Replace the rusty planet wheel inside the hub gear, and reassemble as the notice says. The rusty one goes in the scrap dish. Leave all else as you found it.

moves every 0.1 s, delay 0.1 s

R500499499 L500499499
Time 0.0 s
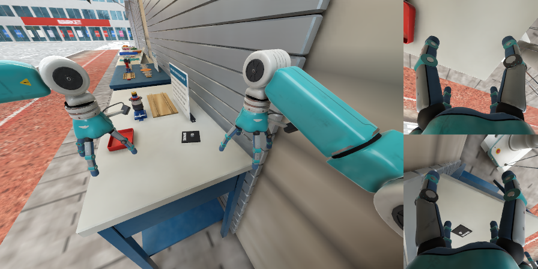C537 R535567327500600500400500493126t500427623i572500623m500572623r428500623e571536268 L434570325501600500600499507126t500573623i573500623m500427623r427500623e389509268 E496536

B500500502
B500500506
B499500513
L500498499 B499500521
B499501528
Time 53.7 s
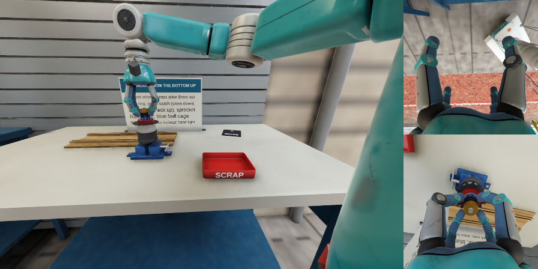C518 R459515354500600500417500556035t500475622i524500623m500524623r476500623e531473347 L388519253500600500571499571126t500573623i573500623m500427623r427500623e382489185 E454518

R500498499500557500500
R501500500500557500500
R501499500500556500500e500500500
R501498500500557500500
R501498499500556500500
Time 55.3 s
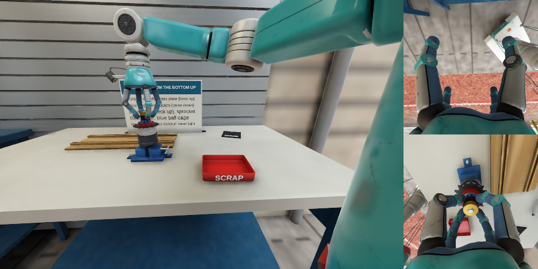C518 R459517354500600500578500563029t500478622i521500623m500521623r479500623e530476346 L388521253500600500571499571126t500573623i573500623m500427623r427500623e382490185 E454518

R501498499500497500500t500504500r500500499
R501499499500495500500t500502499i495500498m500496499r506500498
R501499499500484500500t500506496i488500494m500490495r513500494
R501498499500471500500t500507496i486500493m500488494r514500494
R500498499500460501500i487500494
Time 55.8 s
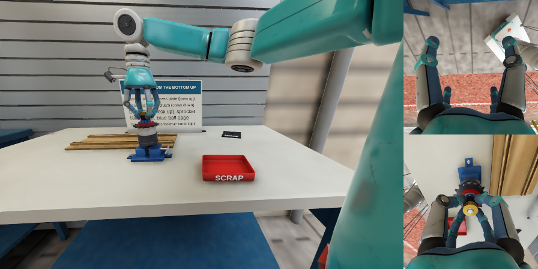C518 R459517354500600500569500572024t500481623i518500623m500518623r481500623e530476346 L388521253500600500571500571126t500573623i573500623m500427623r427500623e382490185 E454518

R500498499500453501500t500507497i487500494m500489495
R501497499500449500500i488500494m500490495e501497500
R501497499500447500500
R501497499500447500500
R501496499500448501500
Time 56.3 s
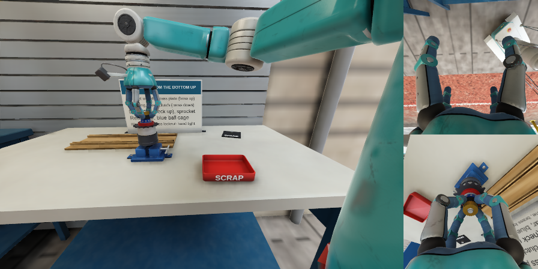C518 R459517354500600500491500600023t500481622i518500623m500518622r482500623e531475346 L388521253500600500571499571126t500573623i573500623m500427623r427500623e383490185 E454518

R501496499500447501500
R501496499500447500500t500508497i486500493m500488495r513500494
R501495499501447500500t500509496i484500492m500486494r515500493e500496500
R501495499501448501500t500510495i482500490m500485492r517500491e502494501
R501495499500448501500i482500491
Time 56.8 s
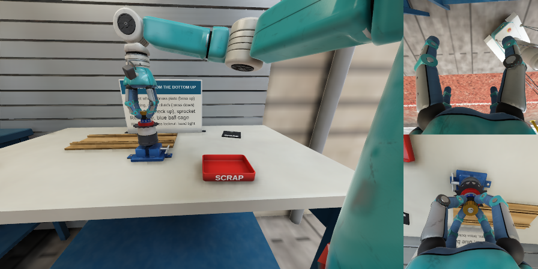C518 R459517354500600500413500549022t500481622i518500623m500518622r482500623e531474346 L388521253500600500571499571126t500573623i573500623m500427623r427500623e382490185 E454518

R501495500500447500500r516500492
R501495500500447500500
R501495499500448500500
R501495499500448500500
R501495499500448501500e501497500
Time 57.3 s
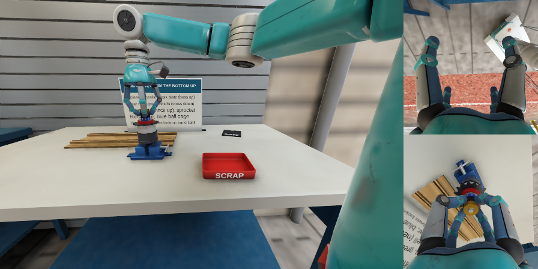C518 R459515354500600500410500456022t500482622i518500623m500517622r482500623e531473346 L388519253500600500571499571126t500573623i573500623m500427623r427500623e382489185 E454518

R501495499500447501500e501496500
R501495499501447501500e501496500
R501496500501448500500
R501495500500448500500
R501497499500447500500
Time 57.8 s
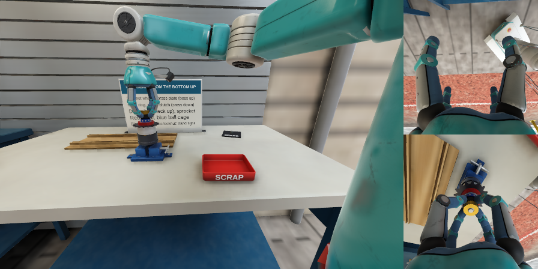C518 R459516354500600500484500401022t500482622i518500623m500518622r482500623e531473346 L388520253500600500571500571126t500573623i573500623m500427623r427500623e382490185 E454518

R501499500500448500500
R501500500500447500500
R501499500500447500500t500509496i482500490m501484492
R501498499500448501500e501496501
R501498499500452501500
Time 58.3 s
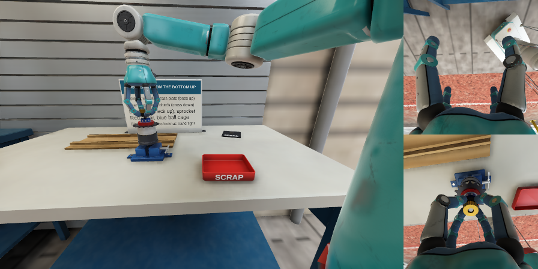C518 R459516354500600500573500431022t500482622i518500623m500517622r482500623e530473346 L388520253500600500571499571126t500573623i573500623m500427623r427500623e382490185 E454518

R501498500500469500500
R500497499500488500500m501485492
Rt500507497i485500493m501487494r514500494
Ri487500494m501489495r512500495
Rt500506497m501490495r511500495e500496500 Le501496498
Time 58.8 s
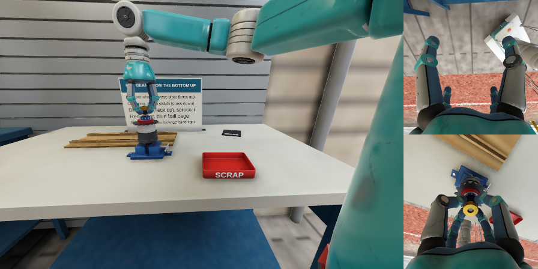C518 R459514354500600500596500471022t500482622i518500623m500517622r482500623e531471347 L388519253500600500571499571126t500573623i573500623m500427623r427500623e382489185 E454518

R501494499m501490495
R501489499m501490495
R501486500m501490495
R501481500500501500500m501490496
R506479499500508500500m501490496
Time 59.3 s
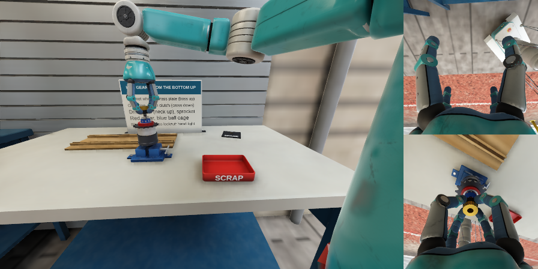C518 R459514354500600500596500471023t500481622i518500623m500517622r482500623e531470346 L388521253500600500571500571126t500573623i573500623m500427623r427500623e382490185 E454518

R512480500500515500500t500507497i486499493m501488494r514499493
R518486501500519500500t500508496i484499492m501486493r515499492
R522491501500519500500t500510496i482499491m501484492r517499492
R524495501500519500500m501485492
R524497500500519499500m502485493r516499492
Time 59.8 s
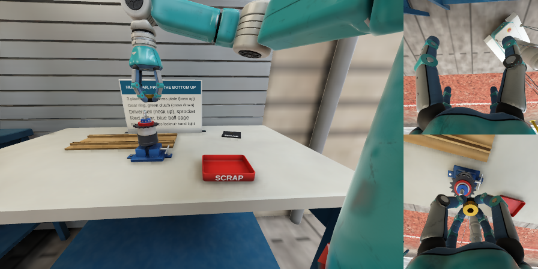C518 R466505354500600500585500448022t500481622i518500623m500517622r482500623e537467348 L388521253500600500571499571126t500573623i573500623m500427623r427500623e382490185 E454518

R524498500500519499500i482499490m502485492
R524498501500519500500i482499490m502485492
R525500501500519500500i482499490m502485492
R524501501500519500500m502485492e524498502
R523505501500519500500i482499491m502485493r517499492e524498501
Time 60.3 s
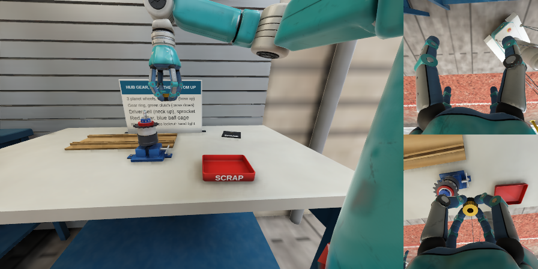C518 R478505355500600500562500421022t500481622i518500622m500517622r482500623e549467350 L388521253500600500571499571126t500573623i573500623m500427623r427500623e382490185 E454518

R520509500500519500500i482499491m502485493r517499492
R518513500500519500500i482499490m502485492r517499491
R515515501500519500500i482499490m502485492r517499491
R512518500500519500500i482499490m502485492r517499491
R510520500500519500500i482499490m502485492r516499491
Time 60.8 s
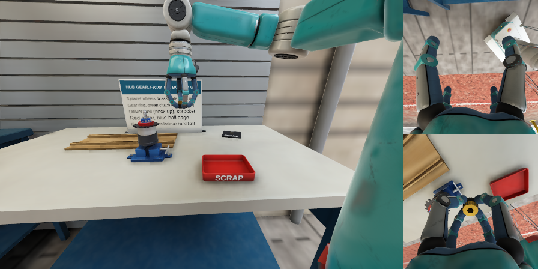C518 R488511356500600500530500405022t500481622i518500622m500517622r482500623e561468350 L388521253500600500571499571126t500573623i573500623m500427623r427500623e382490185 E454518

R508521500500519500500i482499491m502485493r516499492
R506521500500519500500i482499491m502485493r516499492
R504521499500519500500i482499491m502485493r516499492
R503522499500519500500i482499490m502485492r516499492
R502522499500519500500i482499490m502485492r516499492
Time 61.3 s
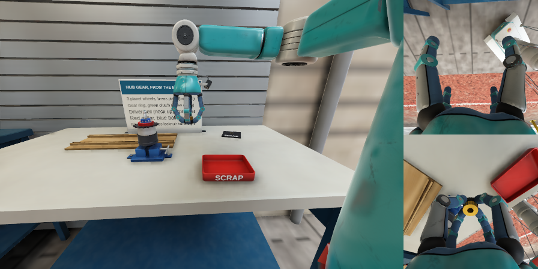C518 R492523356500600500495500400022t500481622i518500623m500517622r482500623e565472350 L388521253500600500571499571126t500573623i573500623m500427623r427500623e382490185 E454518

R502522499500519500500i482499490m502485492r516499492
R501522500500519500500t500510495i482499491m502485493r516499492
R501521500500518500500i482499491m502486493r516499492
R501522499500519500500i482499491m502486493r516499492e499507500
R501521499500519500500i482499490m502485492r516499492
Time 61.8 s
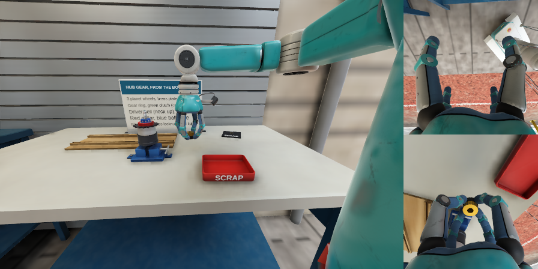C518 R493536356500600500460500408022t500482622i518500623m500517622r482500623e565478350 L388521253500600500571499571126t500573623i573500623m500427623r427500623e382490185 E454518

R501521500500519500500i482499490m502485492r516499492
R501521500500517500500i482499490m502485492r516499492
R501516499500511500500i482499490m502485492r516499492
R501511499i482499490m502485492r516499492
R500506499i482499490m502485492r516499492
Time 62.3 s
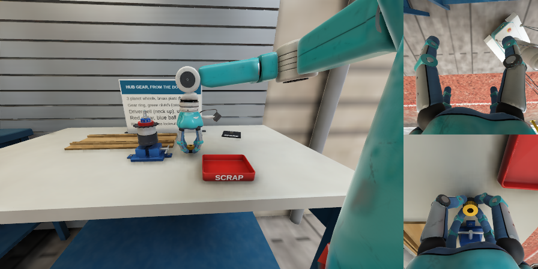C518 R493547356500600500434500425022t500482622i518500622m500517622r482500623e565483350 L388521253500600500571500571126t500573623i573500623m500427623r427500623e382490185 E454518

R500503499i482499491m502485493r516499492
R500502500i482499491m502485493r516498492
R501502500i482499490m502485492r516498492
Ri482498490m502485492r516498492
Ri482498490m502485492r516498492
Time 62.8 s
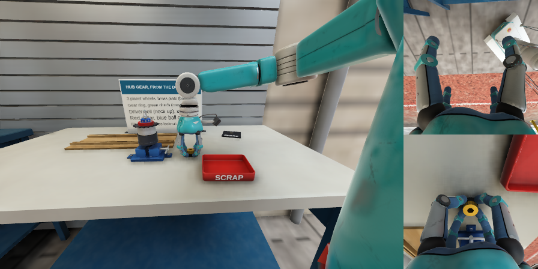C518 R493550356500600500434500425022t500482622i518500623m500517622r482500622e564484350 L388521253500600500571500571126t500573623i573500623m500427623r427500623e382490185 E454518

Ri482498490m502485492r516498492
Ri482498490m502485492r516498492
Rt500507497i486499494m502489495r512499495
Rt500502499i495500498m501496498r504500498
R501498499t500499500i501500500m500501500r499500500
Rt500498500i502500500m500502500r498500500
R500497500t500497500i503500500m500503500r497500500
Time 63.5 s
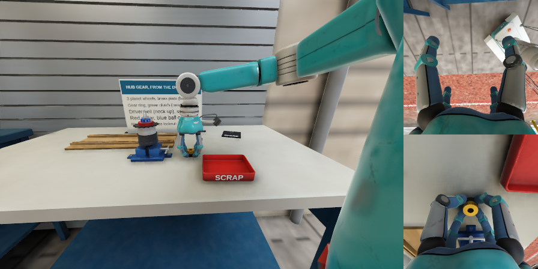C518 R493550356500600500434500425023t500481622i518500623m500518622r482500623e564484350 L388521253500600500571499571126t500573623i573500623m500427623r427500623e382490185 E454518

R500493500t500496500i504500500m500504500r496500500
R500488499t500488500i513500500m500512500r487500500
R500484499t500480500i520500500m500520500r480500500
R500480499t500475500i526500500m500526500r474500500
R500471499t500482500m500520501
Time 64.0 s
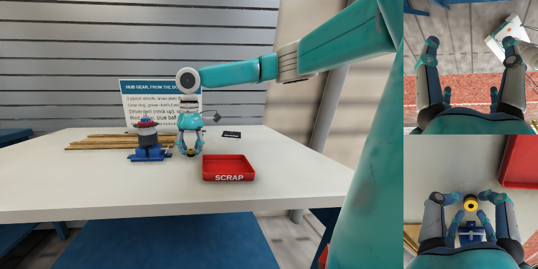C518 R493547356500600500434500425041t500472623i527500623m500526622r473500623e565482350 L388521253500600500571500571126t500573623i573500623m500427623r427500623e382490185 E454518

R501462499
R501453500
R500448499m500502500
R498445499
R494447499e493476499
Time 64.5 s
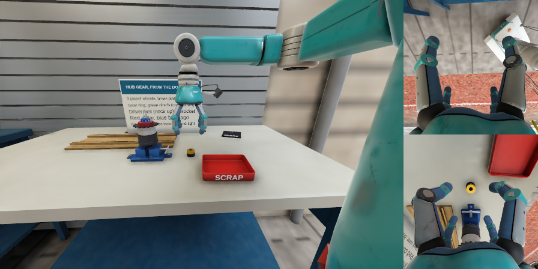C518 R493526356500600500434500425085t500450623i549500623m500549624r451500623e565473350 L388521253500600500571500571126t500573623i573500623m500427623r427500623e382490185 E454518

R486451498
R476458498
R464472497
R454487497500501500500
R449498496
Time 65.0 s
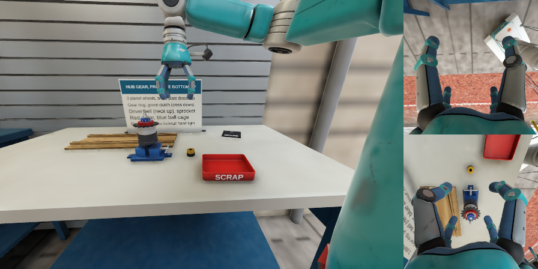C518 R482502355500600500434500425085t500450623i550500623m500549623r451500623e553464350 L388520253500600500571500571126t500573623i573500623m500427623r427500623e382490185 E454518

R450504496
R461514497
R475523498
R489526498
R498524499
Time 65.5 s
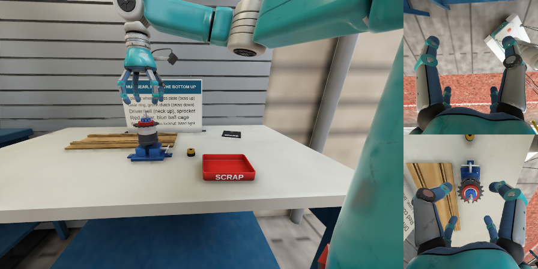C518 R460508354501600500433500425085t500450623i550500623m500549623r450500623e531467346 L388520253500600500571499571126t500573623i573500623m500427623r427500623e382490185 E454518

R501523499
R501523499
R500522499
R501521500e502507501
R501519500e502508500
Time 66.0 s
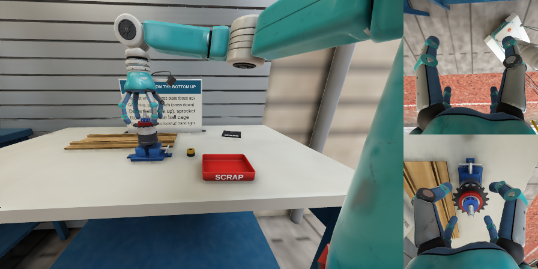C518 R459520354500600500433500425085t500450623i550500623m500549623r450500623e531474347 L388520253500600500571499571126t500573623i573500623m500427623r427500623e382490185 E454518

R501515500e501508500
R501508499
hold
hold
hold
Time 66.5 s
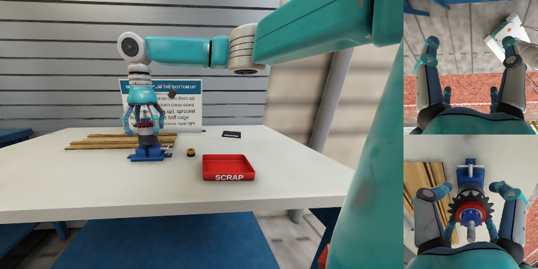C518 R459528354500600500433500425085t500450623i550500623m500549623r450500623e531477347 L388521253500600500571499571126t500573623i573500623m500427623r427500623e382490185 E454518

hold
hold
R500499500
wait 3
Rt500509500i491500500m500492500r509500500
Rt500513500i488500500m500489500r513500500
Rt500512500i488500500m500488500r512500500
Rt500512500i488500500m500488500r512500500
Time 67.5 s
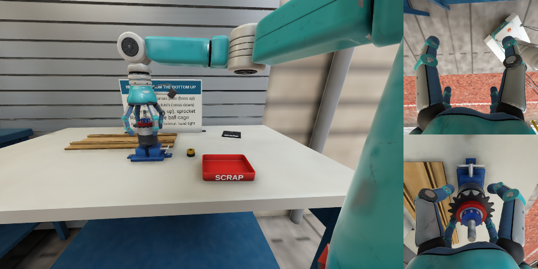C518 R459528354500600500433500425073t500457623i544500623m500544624r457500623e531477347 L388521253500600500571500571126t500573623i573500623m500427623r427500623e382490185 E454518

Rt500501500i498500500m500498499r502500500
Rt500506499i491500498m500491498r509500498
Rt500504500i495500500m500494500r505500500
Rm500496500
Rt500501500i497500500r501500500
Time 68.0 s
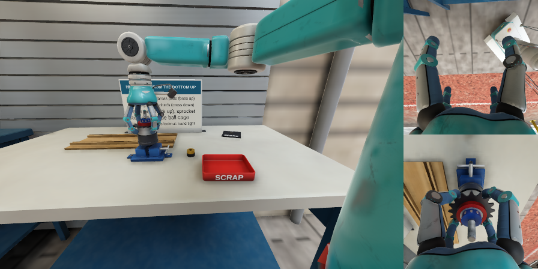C518 R459528354500600500433500425052t500467623i533500623m500533623r468500622e531477347 L388521253500600500571500571126t500573623i573500623m500427623r427500623e382490185 E454518

Rt500506498i490500497m500490497r509500497
Rt500511496i483500494m500483494r516500494
Rt500512496i482500493m500482493r517500494
R500497499i482500494m500482494r516500495
hold
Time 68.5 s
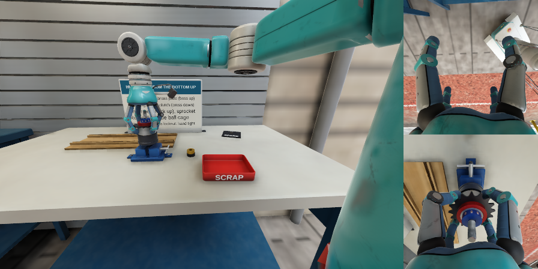C518 R459529354500600500433500425049t500469622i532500622m500532622r470500622e531477347 L388521253500600500571500571126t500573623i573500623m500427623r427500623e382490185 E454518

R501492499
R501485499
R500478499
R500475499
R500474499
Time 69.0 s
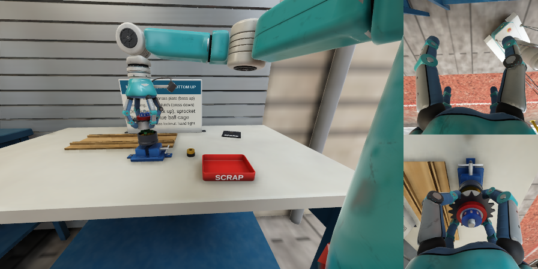C518 R459523354500600500433500425049t500469622i532500622m500531622r470500622e531475347 L388521253500600500571500571126t500573623i573500623m500427623r427500623e382490185 E454518

R501474498
R501474498
R501474499
R505475503
R512476508
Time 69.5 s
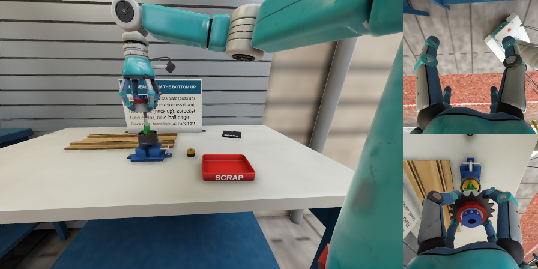C518 R459510354500600500433500425049t500469622i532500622m500531623r470500622e530469346 L388521253500600500571500571126t500573623i573500623m500427623r427500623e382490185 E454518

R524481516
R534488524
R541495530e538496507
R543497530e538497506
R541501529e536500504
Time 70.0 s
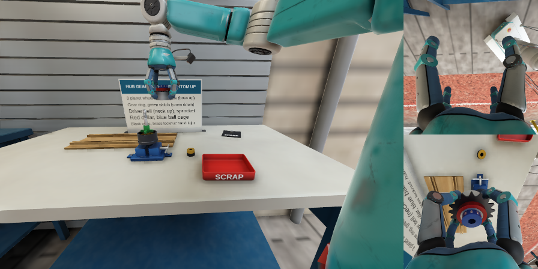C518 R475504366500600500433500426049t500469622i532500622m500531623r470500622e542465349 L388520253500600500571499571126t500573623i573500623m500427623r427500623e382489185 E454518

R539507528
R534521524
R526533518
R517543511
R510547506
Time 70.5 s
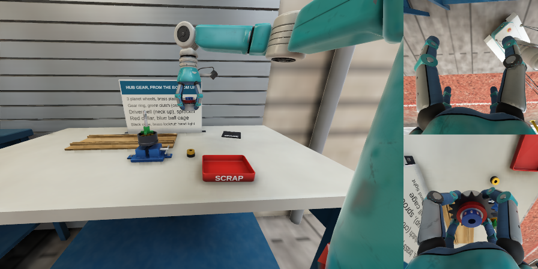C518 R492516378500600500433500425049t500469622i532500622m500531623r470500622e558469350 L388521253500600500571500571126t500573623i573500623m500427623r427500623e382490185 E454518

R505549503
R502548501
R502544500e501517499
R501535499501500500500
R500524498
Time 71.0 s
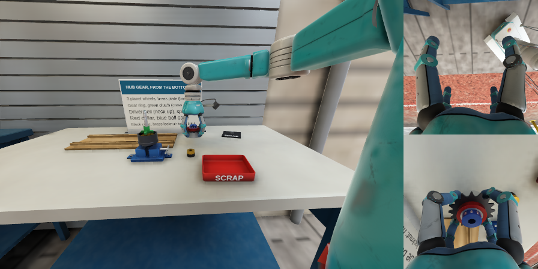C518 R494542380500600500433500425049t500469622i532500622m500531623r470500622e560480350 L388521253500600500571500571126t500573623i573500623m500427623r427500623e382490185 E454518

R500515499
R501508500
R501504499
R501502499
R501501499
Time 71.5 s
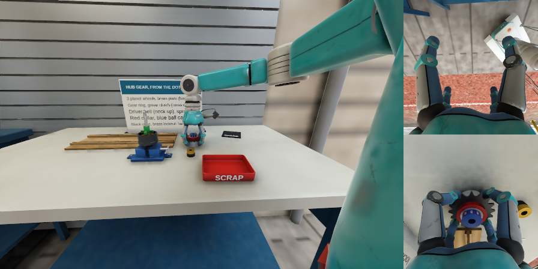C518 R494550380500600500433500425049t500469622i532500622m500531623r470500622e559484350 L388521253500600500571500571126t500573623i573500623m500427623r427500623e382490185 E454518

R500500499
R500500499
Rt500510497i483501494m501483494r516501495
R501500499i483501494m501483494r516501495
Ri483501494m501483494r516501495
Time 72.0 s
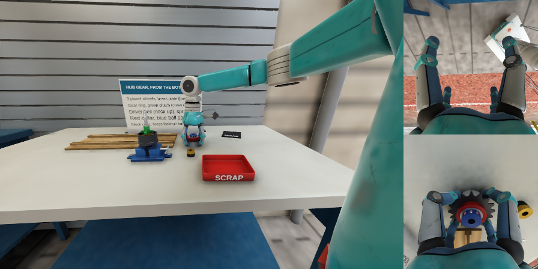C518 R494550380500600500433500425049t500469622i532500622m500531622r470500622e559485350 L388521253500600500571500571126t500573623i573500623m500427623r427500623e382490185 E454518

R501498500i483501494m501483494r516501495
Ri483501494m501483494r516501495
R500498500i483501494m501483494r516501495
Ri483501494m501483494r516501495
R500499499t500506498i489501497m501489497r510501497
Rt500501500i498500500m500498500r502500500
Rt500499500i501500500m500501500r499500500
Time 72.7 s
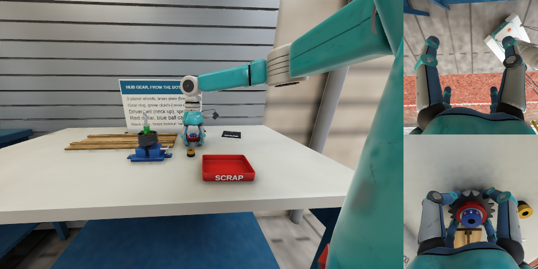C518 R494550380500600500433500425049t500469622i532500622m500531622r470500622e559485350 L388521253500600500571499571126t500573623i573500623m500427623r427500623e382490185 E454518

Rt500498500i502500500m500502500r498500500
Rt500497500i503500500m500503500r497500500
Rt500494500i506500500m500506500r493500500
Rt500486500i514500500m500514500r485500500
hold
Rt500491500m500510500r490500500
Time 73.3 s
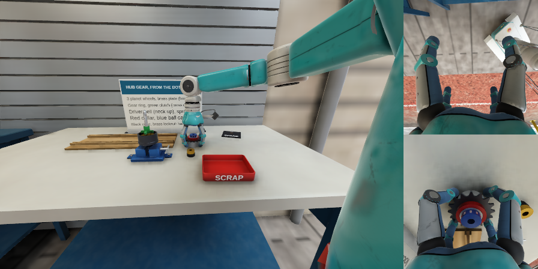C518 R494550380500600500433500425064t500461623i539500623m500539623r462500623e559485350 L388521253500600500571499571126t500573623i573500623m500427623r427500623e382490185 E454518

hold
hold
hold
R501494500
R501485499
R501476499
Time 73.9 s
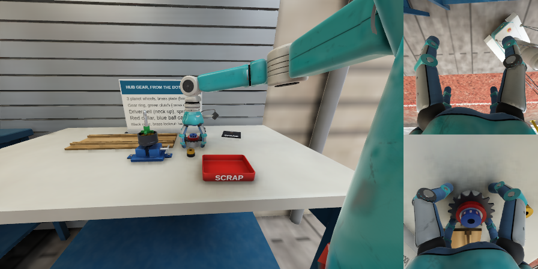C518 R494550380500600500433500425083t500452623i548500623m500548623r452500623e559485350 L388521253500600500571499571126t500573623i573500623m500427623r427500623e382490185 E454518

R501470499
R500466500
R500464499
R500461499
R501455499
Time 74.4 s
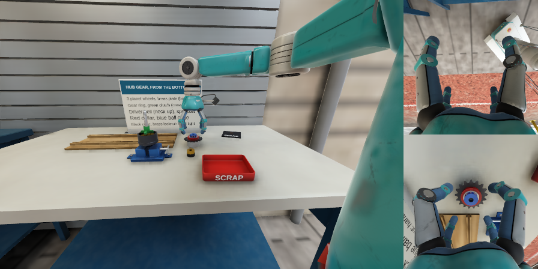C518 R494534380500600500433500425083t500452623i548500623m500548623r452500623e560478351 L388521253500600500571500571126t500573623i573500623m500427623r427500623e382490185 E454518

R500451498
R496450496
R491453493e491479498
R484461487500499500500
R476470481
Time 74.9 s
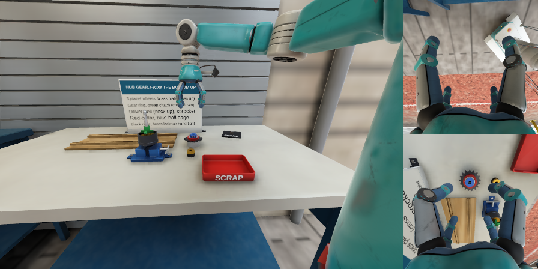C518 R492510378500600500433500425083t500452623i548500623m500548623r452500623e558468350 L388521253500600500571500571126t500573623i573500623m500427623r427500623e382490185 E454518

R468484475
R463494472
R461498470
R462500470
R462503470
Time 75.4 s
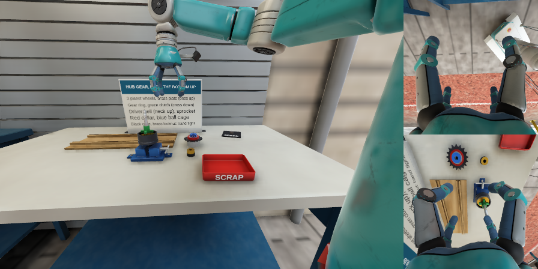C518 R475502365501600501434501425083t500452623i548500623m500548623r452500623e543465349 L388520253500600500571500571126t500573623i573500623m500427623r427500623e382490185 E454518

R467508474e472501492
R476517481 Le500499500
R486523489e490512498
R495522495
R500523498
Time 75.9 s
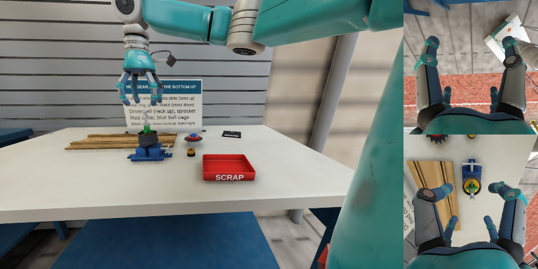C518 R459509354500600501434501425083t500452623i548500623m500548623r452500623e531467346 L388520254500600500571499571126t500573623i573500623m500427623r427500623e382490185 E454518

R501521499
R501521499
R501521499
R501521500
R501520500
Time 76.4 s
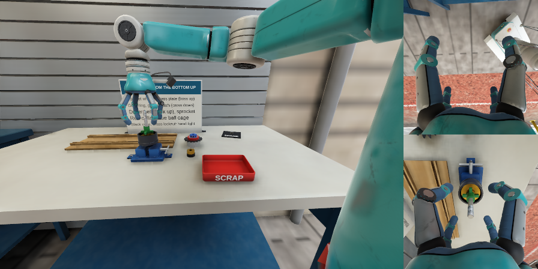C518 R459522354500600501434501425083t500452623i548500623m500548623r452500623e531474347 L388521253500600500571500571126t500573623i573500623m500427623r427500623e382490185 E454518

R501519500
R501517499
R501512499
R501506499
hold
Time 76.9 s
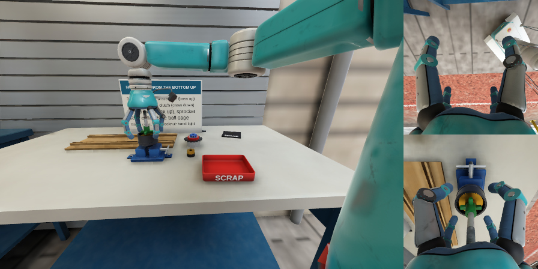C518 R459532354500600500434501425083t500452623i548500623m500548623r452500623e531480347 L388521253500600500571499571126t500573623i573500623m500427623r427500623e382490185 E454518

R500498500
hold
hold
R501498499t500507500i493500500m500493500r507500500
Rt500513500i487500500m500488500r513500500
Rm500488500
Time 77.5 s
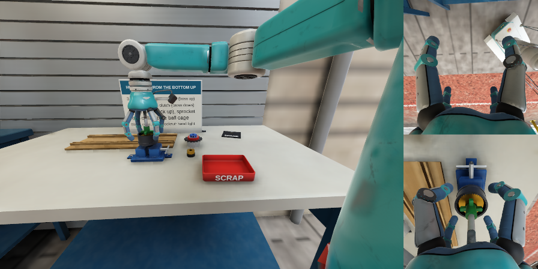C518 R459532354500600500434501425081t500453623i547500623m500547623r453500623e531480347 L388521253500600500571500571126t500573623i573500623m500427623r427500623e382490185 E454518

Rt500504500i496500500m500495500r504500500
Rt500505499i492500499m500491499r508500499
Rt500504500i496500500m500495500r504500500
Rt500501500i499500500m500499500r501500500
Rt500506499i491500498m500491498r509500498
Rt500512497i481500495m500482495r518500495
Rt500516495i477500492m500477492r523500492
